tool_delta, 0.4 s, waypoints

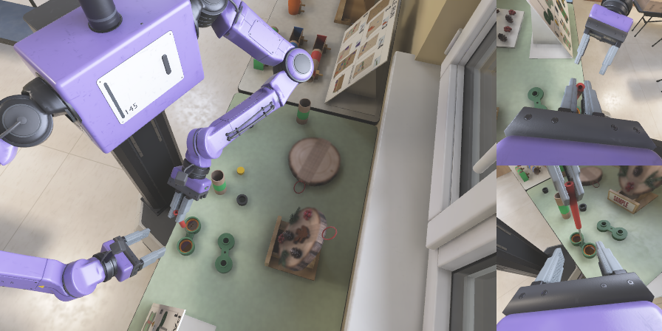R -278 897 267, 60 57 56, 68 0 -73, 62. L -207 847 328, -40 64 -65, -85 0 53, 14. Base. Camera 1041, -2 87 49, 100 2 0

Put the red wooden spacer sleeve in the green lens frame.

L454500538500500500495 B500500500
